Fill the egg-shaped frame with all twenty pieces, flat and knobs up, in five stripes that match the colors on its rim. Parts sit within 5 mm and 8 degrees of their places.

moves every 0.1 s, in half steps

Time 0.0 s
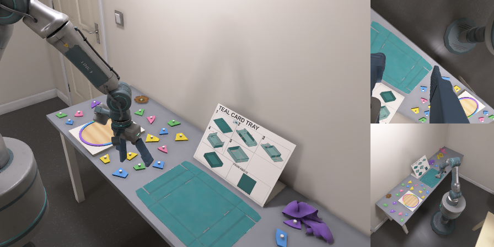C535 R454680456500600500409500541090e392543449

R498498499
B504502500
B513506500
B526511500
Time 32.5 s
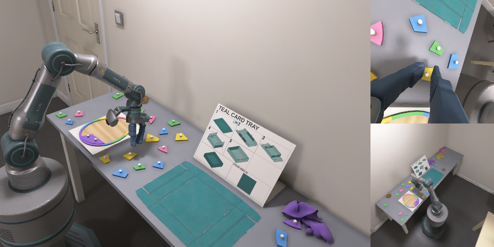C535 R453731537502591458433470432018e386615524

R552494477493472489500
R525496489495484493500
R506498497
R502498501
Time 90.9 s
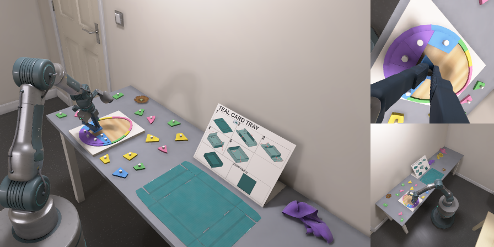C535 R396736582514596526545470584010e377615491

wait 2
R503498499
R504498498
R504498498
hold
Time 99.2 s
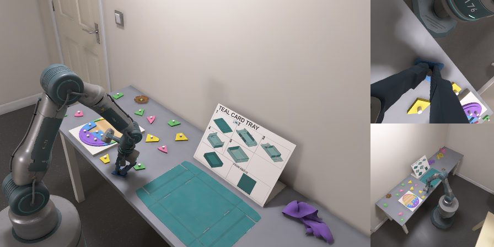C535 R435746511470595510410469529011e407611467

R496454502500502500500
R494452506500504500490
R487454523500514500500
R476460542500528500500
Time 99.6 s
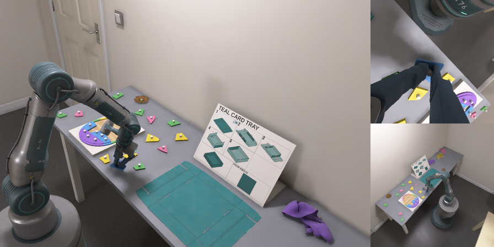C535 R433736514471595512412469536010e401608463

R462476566500546500500
R452488588500558500500
R445496600500566500500
R444498606503572499500
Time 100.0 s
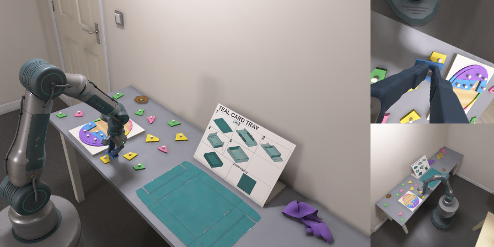C535 R423734534479595521437470571010e394607466

R444498606504574498500
R445496604503572499500
R448498599503568499500
R451498594503566499500
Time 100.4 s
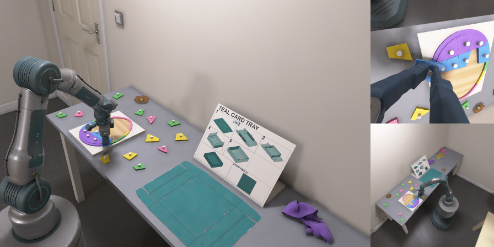C535 R412734556494595529481470594010e387608473

R451498589503564499500
R453498586500562500500
R454498584500560500500
R453498586503562499500
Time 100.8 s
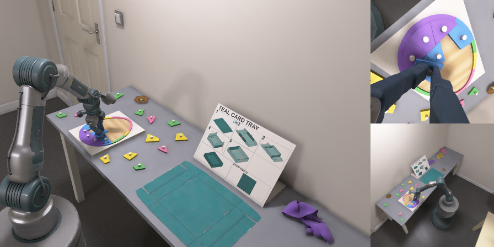C535 R402734575508596528525471592010e381611483

R454500584503562499500
R461502572501554498500
R470504556500542500500
R481504533502526501500
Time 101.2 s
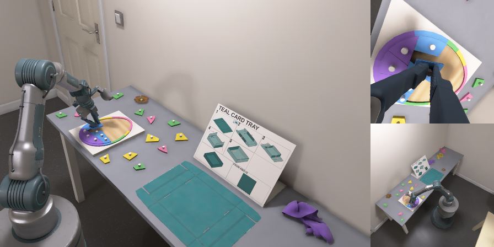C535 R394735590518596524556470577010e375618496

R490502513502514501500
R499498502
hold
R501498498
hold
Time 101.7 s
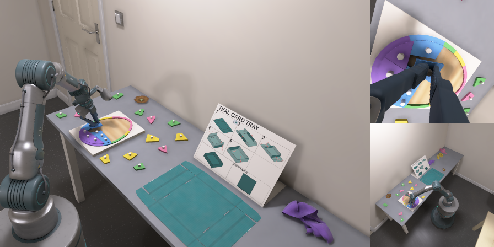C535 R394736591518595524559470575010e375620498

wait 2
R502498497
hold
R502496497
hold
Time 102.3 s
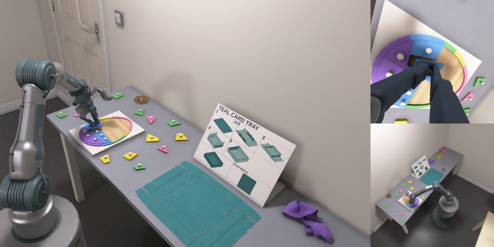C535 R394736591518595524559470575010e375620498

hold
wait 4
R501506498499500502500
R502516497496498502500
R502520497496498502500
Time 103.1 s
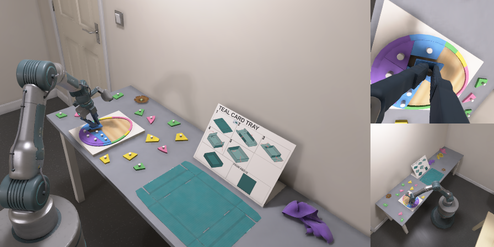C535 R394738591517596522559472576010e375621499

R501516498
R501514498
R499512497
R495508493
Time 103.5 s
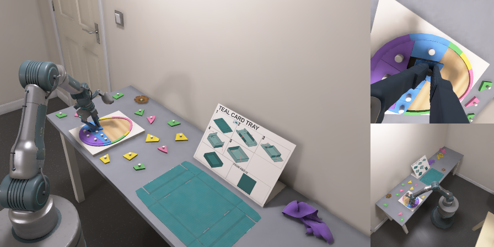C535 R394742591517596522559473576010e376622501

R491502488
R489498487
R490498490
hold
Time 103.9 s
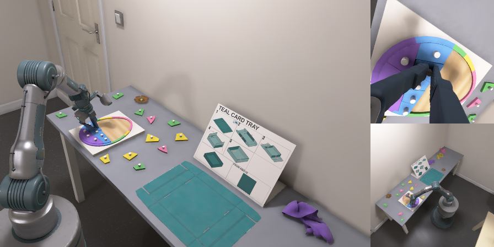C535 R392742589517596522559472576010e375621500

R498500496
hold
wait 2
R501498498500500500510
R501498498500500500504
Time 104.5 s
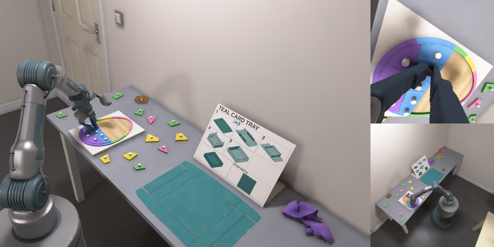C535 R391743589517596522559473576013e374621500

hold
hold
hold
hold
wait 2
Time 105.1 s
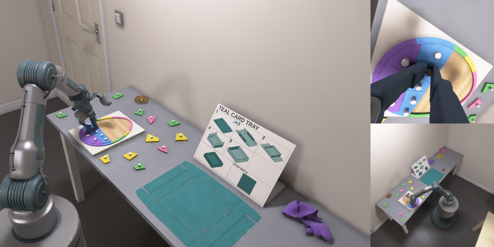C535 R392743589517596522559472576014e374622500

R500486496
R499474497
R498464499
R494462503500498500503
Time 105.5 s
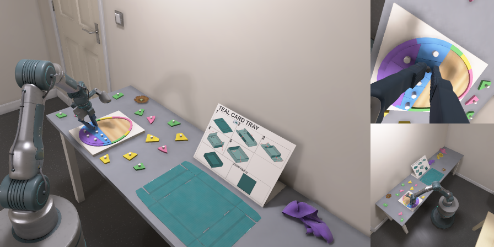C535 R391737589517596522558472576014e374620498

R478470515500494500500
R459480527500490500500
R435490545501486498500
R412496560503480499500
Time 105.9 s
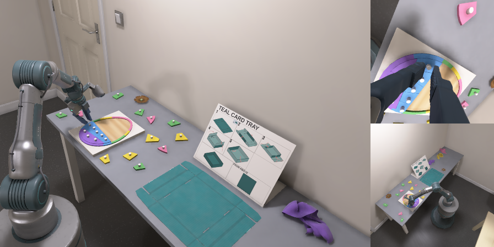C535 R380734597515596523551472581017e371621500

R398502568503476499500
R393504570503476499500
R392510572504476500500
R391514573504474500500
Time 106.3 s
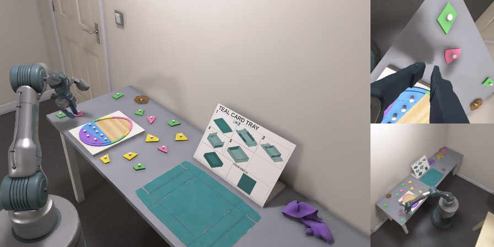C535 R357736613512596527535470589017e361630509

R394520573504474500500
R398520568504476500500
R414518557504480500500
R434512543503484502500
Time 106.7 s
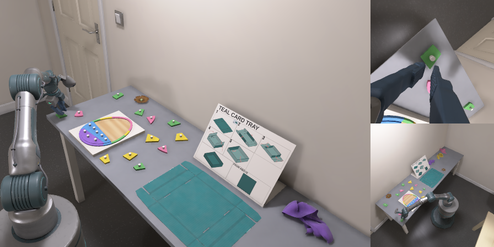C535 R337741627508595530520469593017e352645520

R460506525503490502500
R481500512
hold
hold
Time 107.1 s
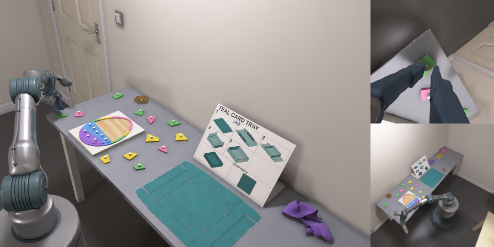C535 R333742630507595531518468593017e349649522

hold
hold
R501510498
R501522498
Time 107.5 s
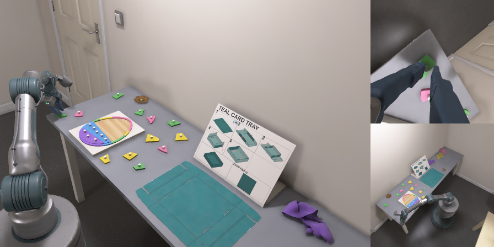C535 R333744630506595531518468593017e349650522

R501524498
R501516498
R502510497
hold
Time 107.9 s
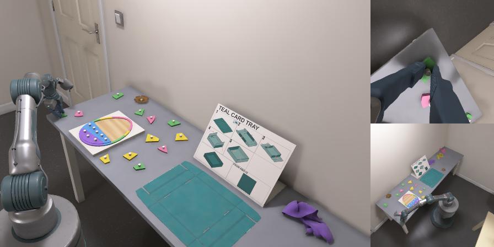C535 R333747630506595531518468593017e349652523

hold
R501498498502500501490
hold
hold
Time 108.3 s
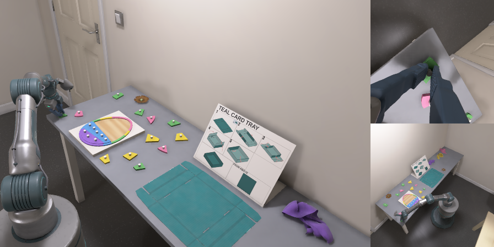C535 R333747630506595532518468593011e349651523

hold
hold
hold
R499482497
R501466498
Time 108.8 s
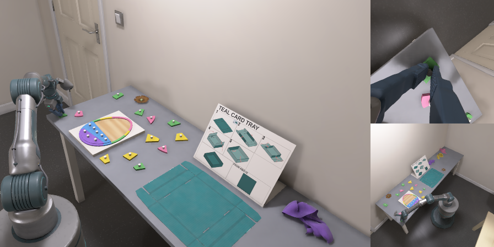C535 R333747630506595532518468593011e349651523

R502454497
R508450493
R525452489500502500500
R546460480498504499500
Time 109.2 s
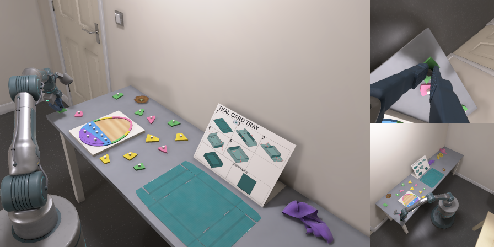C535 R335737629506595532518467593011e351646520

R574472471498506499500
R596486461497508501500
R609494454499508502490
R613496452498510499500
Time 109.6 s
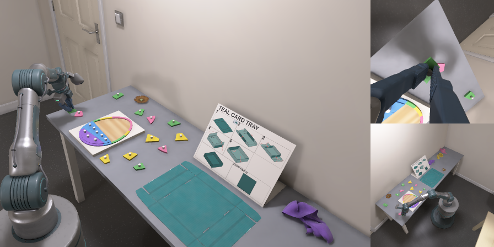C535 R354734622507595531523468592011e360636514

R613496452498510499500
R613498452498510499500
R614498455498510499500
R608498456498510499500
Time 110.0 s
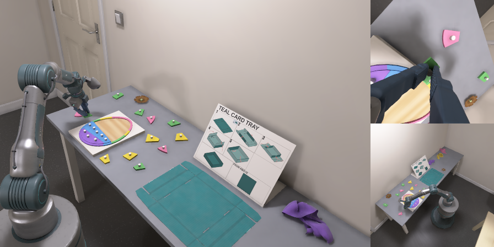C535 R378734612510595530530469590010e370628508

R591500462498508499500
R571504469498506499500
R543504481
R522504490
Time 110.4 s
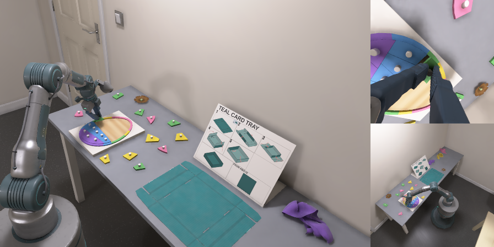C535 R394735605511595528534470589010e377626505

hold
hold
hold
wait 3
R502506497
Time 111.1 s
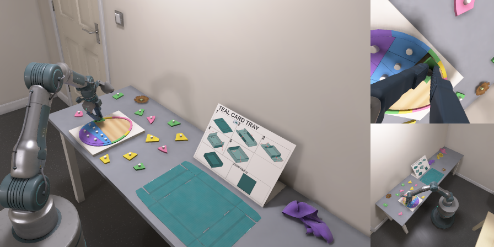C535 R395736605511595528534470589010e377626505

R502516497499500502500
R502520497
R501516498
R501512498500500500500
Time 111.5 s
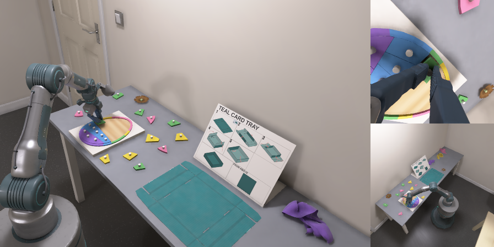C535 R395740605510596527534471589010e378628507

R499512497
R495508497
R492504498
R494500499
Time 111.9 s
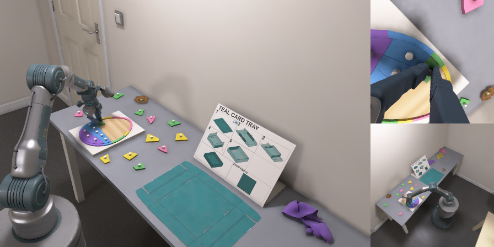C535 R394742605511596527534471589010e378628508

R498500499
hold
hold
R501498498500500500510
R501498498500500500504
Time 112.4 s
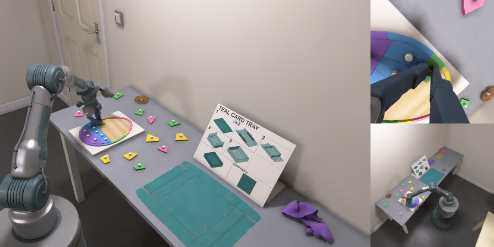C535 R393742605510596527534471590010e377629508

hold
hold
hold
hold
R499486497
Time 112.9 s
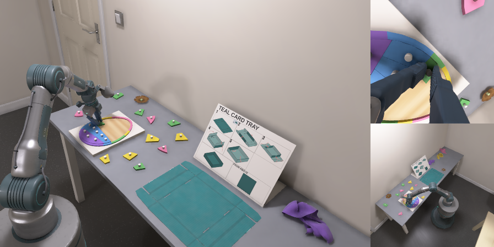C535 R394743605511596527534471590014e377629508

R499472497
R502464497500498500500
R504464493500494500503
R514470483500480500500
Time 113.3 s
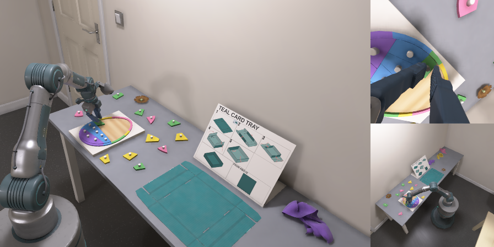C535 R394736605510596527532471590015e377626505

R524480466500464500500
R539490449502446501500
R546494436502432501500
R550496429501424503500
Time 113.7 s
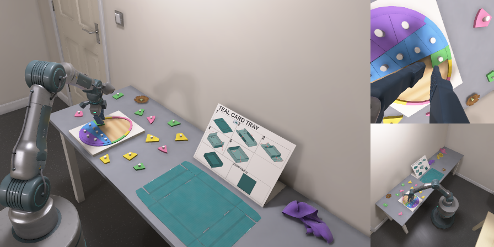C535 R401734595500596530497470595017e383621497

R550496429499420502500
R555498425499418502500
R557498417499412502500
R561496410501406503500
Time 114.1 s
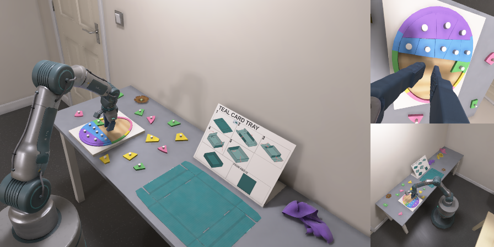C535 R412734578482596523442470576017e393618491

R564496410500404500500
R565498408500406500500
R565500408497406501500
R567502407497404501500
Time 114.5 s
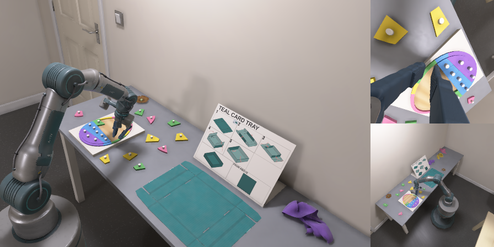C535 R426734559470595507407470520017e402619487

R568508405497404501500
R570514406498404499500
R572518407498404499500
R572520407497406498500
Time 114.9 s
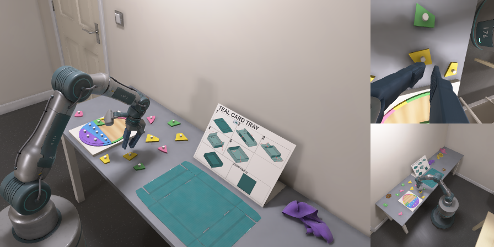C535 R441737539472595487417470454017e409621486

R572520410497408498500
R565518420497414498500
R556516435497428498500
R540510454498450496500
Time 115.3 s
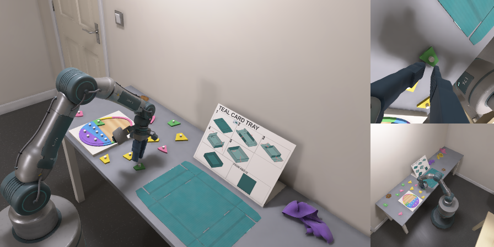C535 R454741522485595473459469414017e413622483

R522504474498472496500
R510500487498486496500
hold
hold
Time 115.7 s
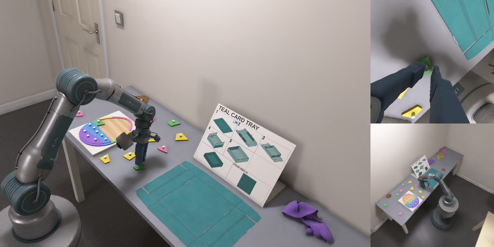C535 R458742518490595471470469410017e413621483

hold
hold
hold
R497498501
hold
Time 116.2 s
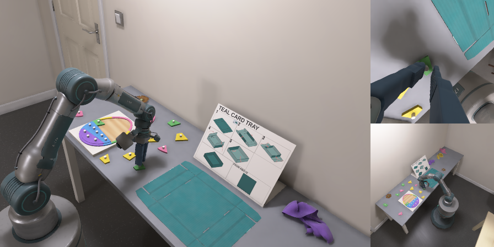C535 R458742518490595470470469410017e413622483

R497498501
hold
hold
R497510498
R497522498
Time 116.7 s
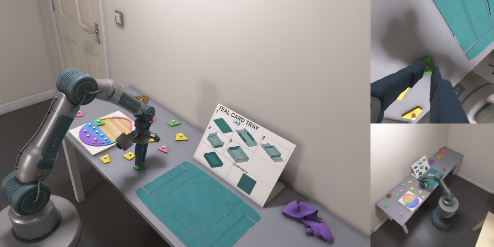C535 R457744518490595470470469410017e413622483

R498524499
R497516501
R498508499
R498504499
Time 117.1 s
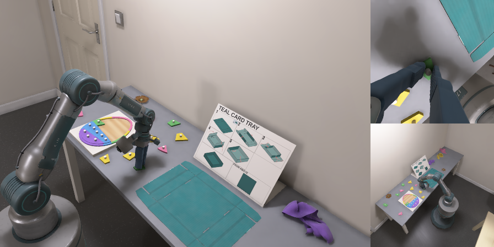C535 R457748518490595470470469410017e414624485

hold
hold
R498498499500500500490
hold
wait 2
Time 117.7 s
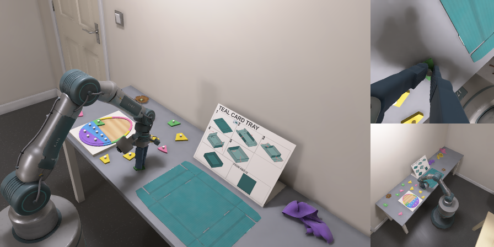C535 R457748518490595470470469410011e415624485

hold
hold
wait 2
R498484499
R497468501
